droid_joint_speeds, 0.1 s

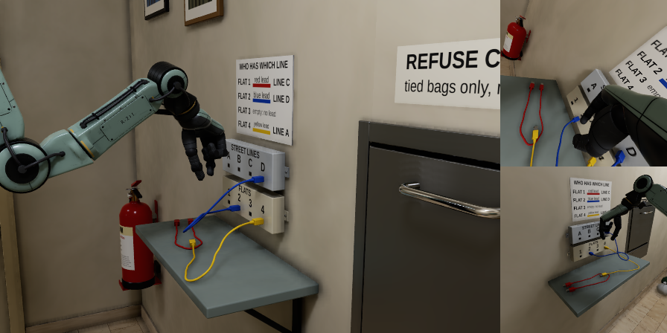R joints -15 11 114 18 -88 -33, 576 208 208, 13 -3 -99, 63 78 5, 13, tips 20 34 148, 20 79 150, 8 53 90, -13 49 80. Torso joints 806. Camera 429 -977 434, 21 96 -18, 98 -22 0

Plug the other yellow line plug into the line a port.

[-0.14, -0.12, -0.05, -0.18, 0.20, 1.18, 0.89, 0.000, 0.000, 0.000, 0.000, 0.000, 0.000, 0.000, 0.000, 0.000, 0.000, 0.000, 0.000, 0.000]
